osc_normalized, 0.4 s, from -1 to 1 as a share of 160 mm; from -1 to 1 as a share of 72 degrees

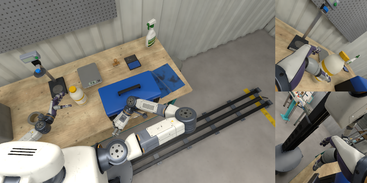R 233 -232 131, -11 34 -93, -64 69 33, 81, tips 14 -3 124, 23 91 126, 6 95 125, -10 40 66, -21 39 60. L 534 82 142, 35 -91 -21, -93 -36 0, 96, tips 15 12 123, 21 -106 124, 4 -106 125, -13 -107 122, -28 -104 102. Base. Camera 4 -296 1130, 41 -11 -90, -27 -96 -1

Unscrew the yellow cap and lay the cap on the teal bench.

[0.261, 0.175, 0.427, 0.001, 0.002, -0.007, -0.34, 0.002, 0.037, 0.003, 0.000, -0.027, 0.000, 0.000, -0.043, 0.000, 0.000, 0.000, 0.000, 0.000, 0.000, 0.000, 0.072, -0.192, -0.044, 0.000, 0.000, 0.000, -1.00, 0.000, 0.000, 0.000, 0.000, 0.000, 0.000, 0.000, 0.000, 0.000, 0.000, 0.000, 0.000, 0.000, 0.000, 0.000, 0.000, 0.000, 0.000]
